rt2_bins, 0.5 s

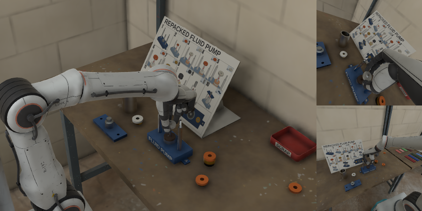R 511 142 111, 3 2 -100, 78 63 3, 31, tips 20 37 177, 34 88 178, 9 90 178, -14 57 86, -30 57 78. Base. Camera -153 -884 1104, 41 68 -60, 86 -52 0

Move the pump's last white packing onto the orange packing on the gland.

0 143 98 188 129 128 124 225 129 130 127 128 128 128 128 127 127 127 129 124 127 130 124 128 128 128
